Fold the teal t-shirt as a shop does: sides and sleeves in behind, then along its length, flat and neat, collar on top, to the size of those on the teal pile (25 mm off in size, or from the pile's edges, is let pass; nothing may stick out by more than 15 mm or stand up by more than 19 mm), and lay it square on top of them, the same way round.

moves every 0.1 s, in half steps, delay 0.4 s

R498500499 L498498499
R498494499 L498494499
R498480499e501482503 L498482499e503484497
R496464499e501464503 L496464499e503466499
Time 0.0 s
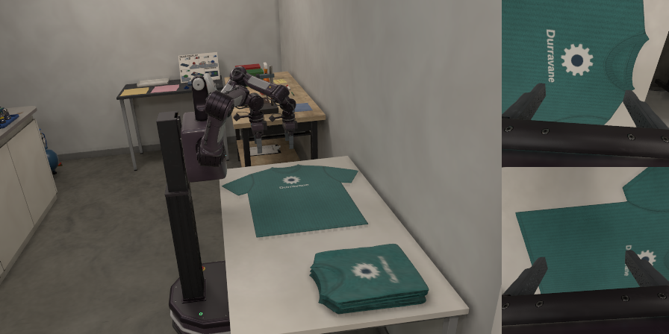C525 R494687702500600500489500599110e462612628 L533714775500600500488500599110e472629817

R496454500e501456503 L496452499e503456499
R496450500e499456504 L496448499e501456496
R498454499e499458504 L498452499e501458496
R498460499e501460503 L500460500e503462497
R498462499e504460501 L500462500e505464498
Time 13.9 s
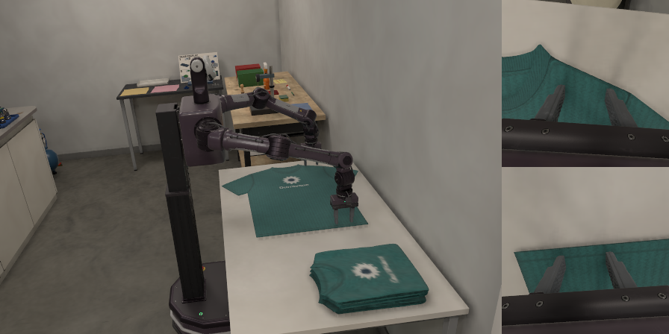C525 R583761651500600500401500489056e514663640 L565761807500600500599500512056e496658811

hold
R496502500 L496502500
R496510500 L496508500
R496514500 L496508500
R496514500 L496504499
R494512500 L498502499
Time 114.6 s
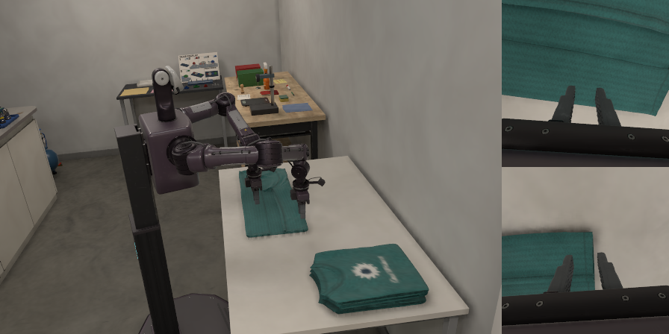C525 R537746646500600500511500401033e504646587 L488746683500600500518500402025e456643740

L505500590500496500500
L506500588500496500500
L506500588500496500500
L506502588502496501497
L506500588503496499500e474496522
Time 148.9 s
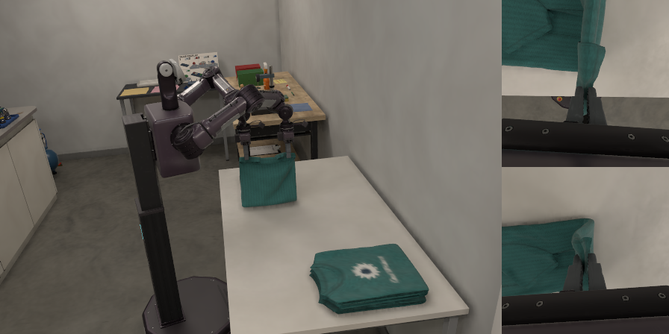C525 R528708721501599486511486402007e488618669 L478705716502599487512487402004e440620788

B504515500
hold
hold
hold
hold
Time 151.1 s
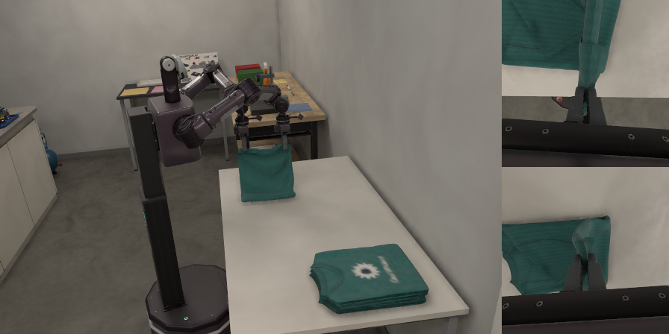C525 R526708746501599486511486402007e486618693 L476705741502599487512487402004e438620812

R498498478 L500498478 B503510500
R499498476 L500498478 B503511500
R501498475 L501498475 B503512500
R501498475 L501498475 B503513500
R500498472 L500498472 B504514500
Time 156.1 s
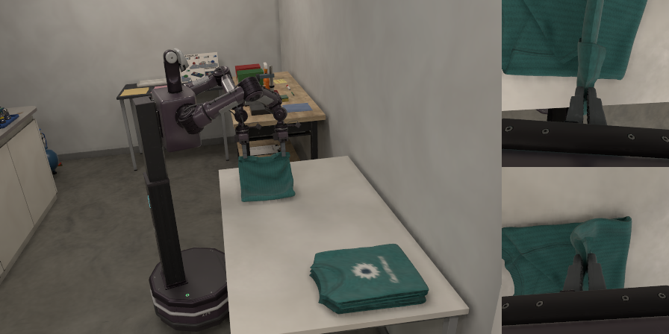C525 R524724760502598478511478403007e488622718 L474722756503598478512478403004e447631838

R494528526496502499500 L496532526494500498500
R494528526496500499500 L496532526
R494530526496500500500 L495532528496500500500e490514524
R495530524496500500500 L493532527496500500500
R495528524496500499500 L494530526496500499500
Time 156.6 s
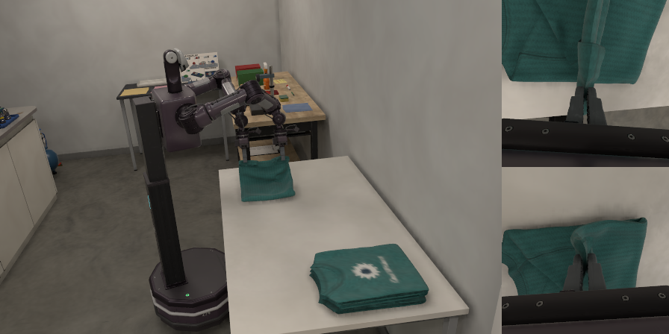C525 R523733767503597475511475404007e489628728 L473731764503597475512475404004e445637846

R494528526496500499500 L496530526496500499500
R494528526496500499500 L494532526496500500500
R494528526496500499500 L494532526496500499500
R495528524496500499500 L495532528496500499500
R495528524496500499500 L494530526494500500500
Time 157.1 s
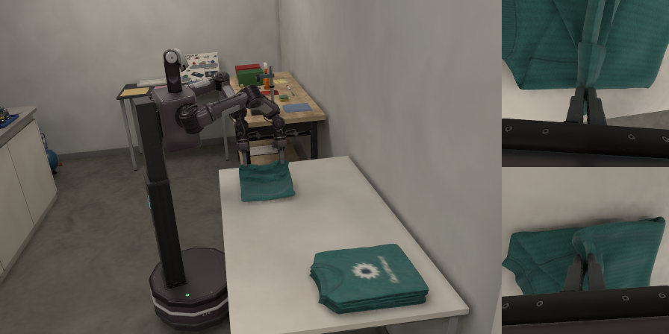C525 R522742774503596471511471405007e488636739 L473741771504596471511471405004e442641853

R495526524496500499500 L496530526
R493526523496500499500 L495530524496500499500
R494522519 L496526522
R495518517 L497520518
R497516514 L496516516
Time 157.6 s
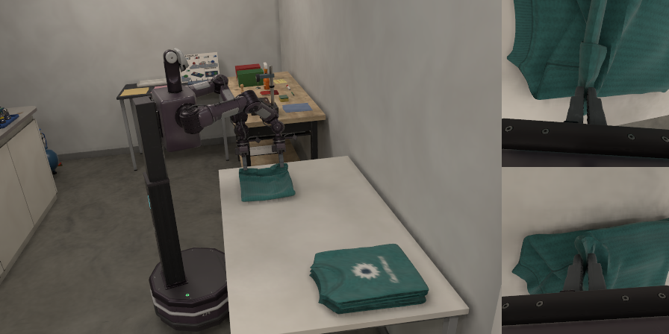C525 R522750782504595468511467406007e483646750 L472750779504594467511467406004e439647859

R496512509 L497514512
R496506505 L498508506
hold
hold
hold
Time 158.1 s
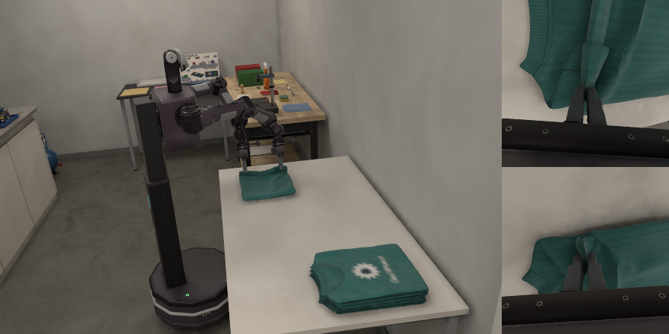C525 R521757788504594466510466407007e478655758 L471757785504594466511465407004e436651863

hold
hold
R498496495
hold
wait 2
R494498498502500501500 L499498502504500501500
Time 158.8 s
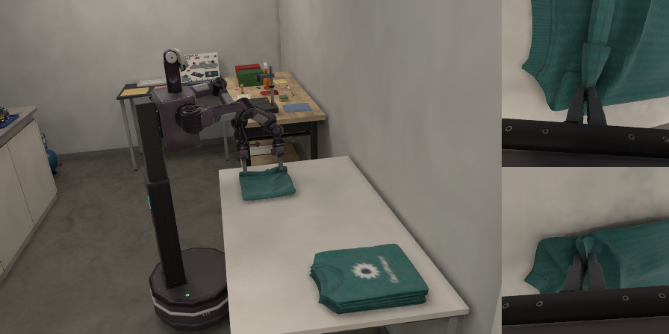C525 R521758789504594466510466407007e477656759 L471758786504594465511465407004e436651864

R496498500504500501500 L499500504506500500500
R497500501508500501500 L498500506508500501500
R496500505510498502500 L496500509508500501500
R496498505510500502500e513504484 L498500510508500501500
R496498505508500501500 L497500507508500501500
R497500501506500500500 L498500506508500501500
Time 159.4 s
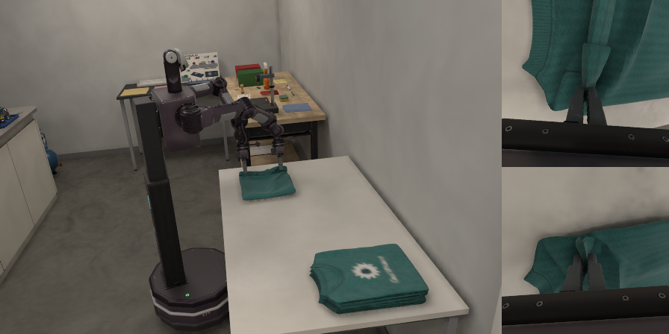C525 R521757789504594467511467406007e477655758 L471758786504595468511467406004e436651863

R497498501504500500511e505510493 L499500504504500500513
L499500502503500499500
hold
hold
hold
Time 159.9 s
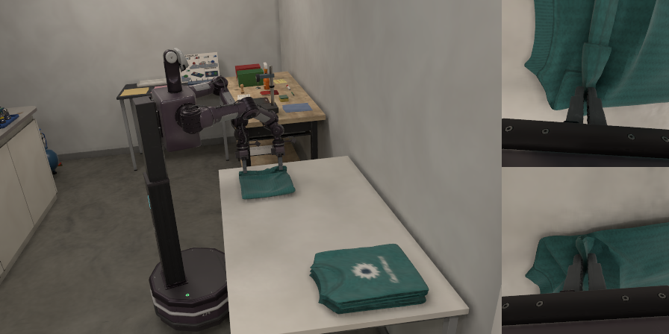C525 R520758791503597475511475404007e481654753 L471758789503597475511475404005e438649860

hold
R497498497500500500516 L497498497500500500516
hold
hold
L498500499
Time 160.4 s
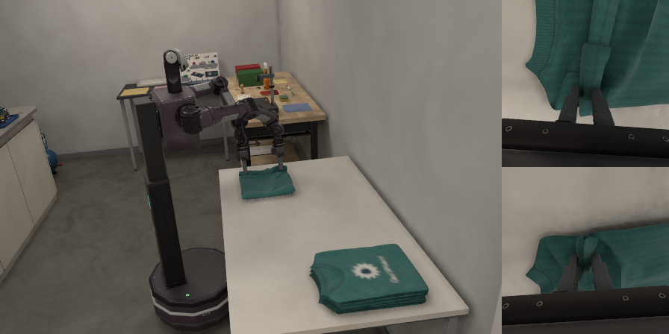C525 R520757791503597476511476404018e482655752 L471758789503597476511476404017e438649860

hold
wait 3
R497498503504500500500 L499498504504500501500
R496498511508500501500 L497498512508500501500e506490490
R493498517511500500500 L498496516511500500500e510484487
R494496521513500501500 L496496520513500501500
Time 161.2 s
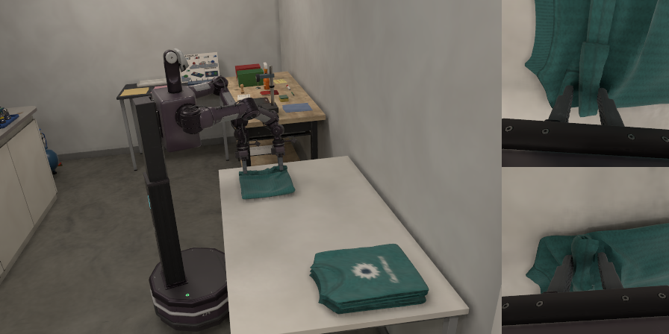C525 R520757791503597476511476404034e482655752 L471758789503597476511475404033e438649860

R495496524514500501500 L495496524514500501500
R493500523516500502500 L494500526516500502500
R495496524516500502500 L497496525516500502500
R495496524514500501500 L497496523514500501500
R496494522513500501500 L496496522513500501500
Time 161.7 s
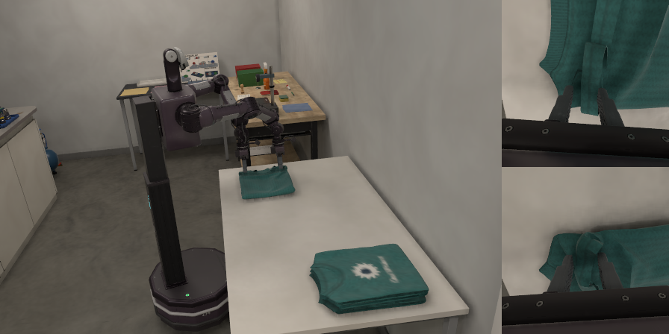C525 R520757796502599484511484402034e483653750 L470758793502599484512484402033e440646858

R494492521513500501500 L494494519513500501500
R495484513 L495486513
R499478504 L498478506
R497476501 L499476504
R496476499 L497476501
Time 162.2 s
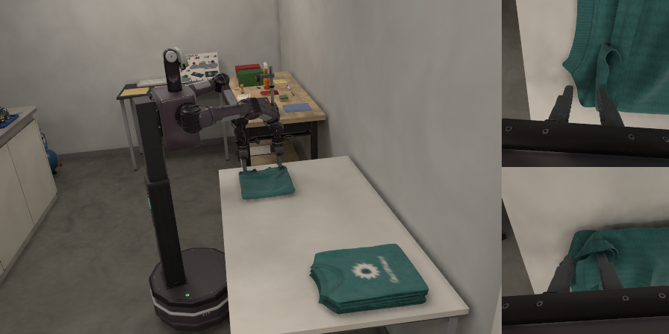C525 R519756803501600498512498401034e486652746 L469757800501600498512498401033e441644855

R498478493 L498478493
R499478487 L501478487
R498480482 L500480485
R500480483 L500480485
R500480485 L500480485
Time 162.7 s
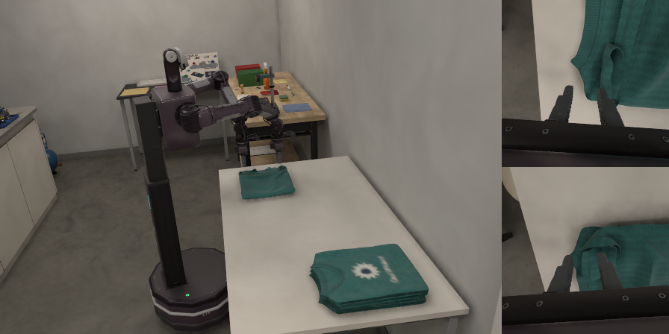C525 R519751805501600500512500401034e487649744 L469752802500600500512500401033e440640856

R497480486 L499478487
R498480484 L499478487
R500480485 L499480487
R499482487 L499482487
R500486489 L500486489
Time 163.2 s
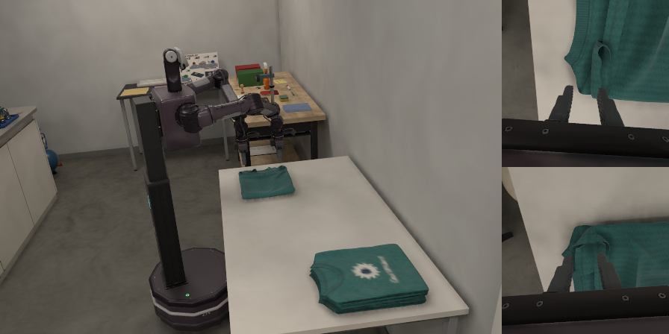C525 R519746801501600500512500401034e489645739 L470746798500600500512500401033e441637854

R499488491 L501488492
R498490493 L500490496
L499494497
hold
hold
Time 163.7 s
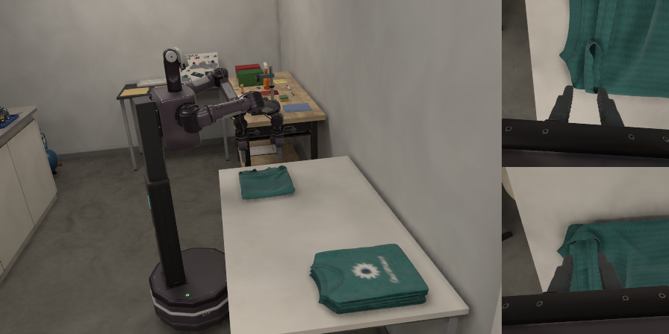C525 R519741798501600500512500401034e490642735 L470742795500600500512500401033e441635853

hold
hold
R498500499
R497500501
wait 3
B499497499
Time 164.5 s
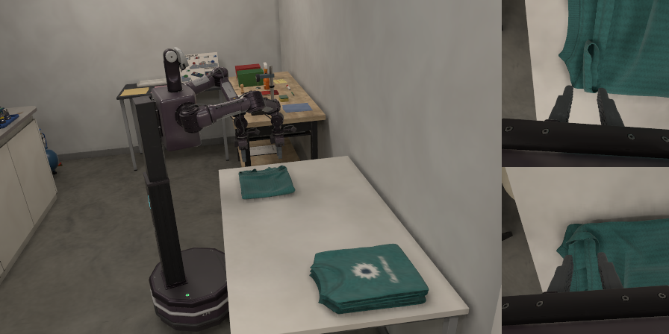C525 R520741797500600500512500401034e490641735 L470741794500600500512500401033e441635852

B497490498
B495478496
B492467493
B490457491
B487449490
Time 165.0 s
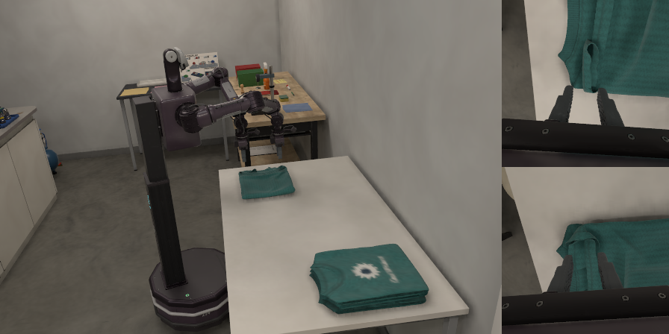C525 R520741797500600500511499401034e490641734 L470741794500600499512499401033e442635852

B486444489
B485441488
B485441488
B486443489
B487446489
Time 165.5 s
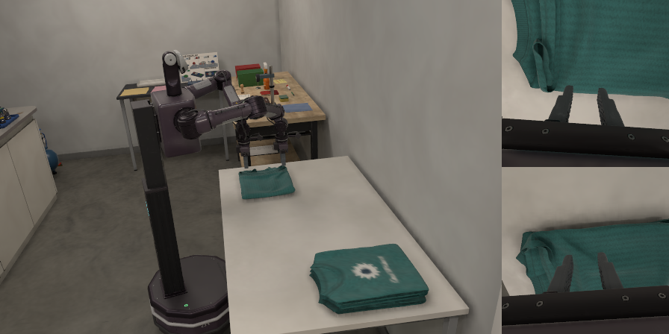C525 R523741774500600500509500400034e492641711 L474741772500600500509500400033e447635830

B488452490
B490461492
B493471494
B495482496
B498493498
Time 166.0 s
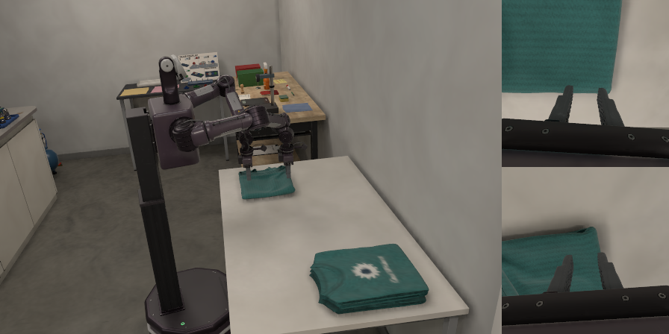C525 R528741731500600500504500400034e494641674 L479741732500600500504500400033e454635795

hold
hold
hold
hold
hold
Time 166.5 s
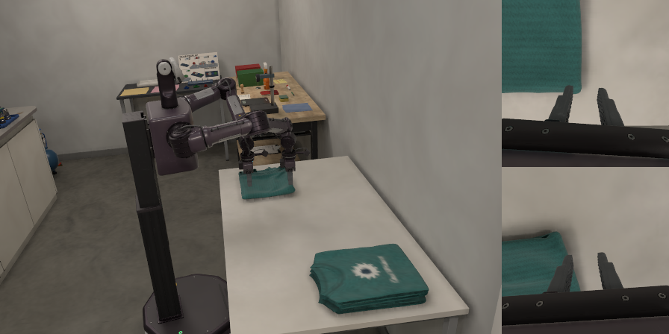C525 R529741717500600500502500400034e494642658 L480741719500600500502500400033e456635780

hold
hold
hold
R497502503504498500503 L497502501504498500503
R495506507511498500507 L497506501511498500508
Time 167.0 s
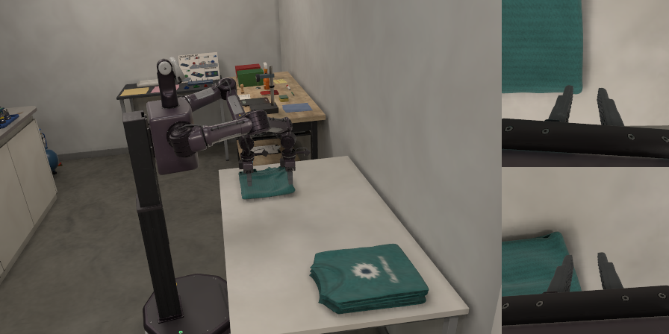C525 R529741718500600500502500400034e494641658 L480741719500600500502500400033e457635780

R494510510514498501500 L498510499514498501500
R493512512518496503512 L497512501519496501512
R491514516521494502500 L497514503519494501500
R491514516521494502505 L497514503519496501505
R493512517519496501500 L496514505521496502500
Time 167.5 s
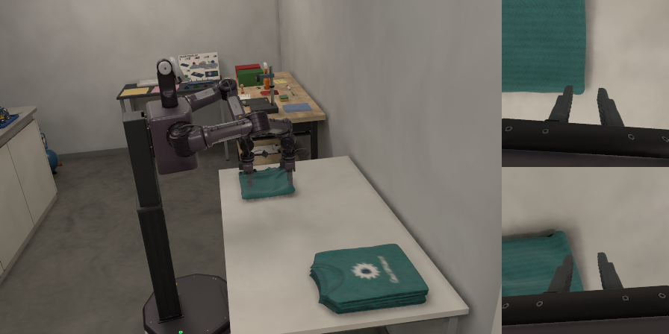C525 R529742719500600505503505400038e495642656 L480742720500600505503505400036e458635777

R493512517519496501505 L496514505521496502505
R491514516521496502500 L497512503521496502500e511502435
R491512516521496502500 L497512503519496501500e507494429
R492512514519496501500 L497512503517496500500
R494514515517496500500 L496514505517496500500
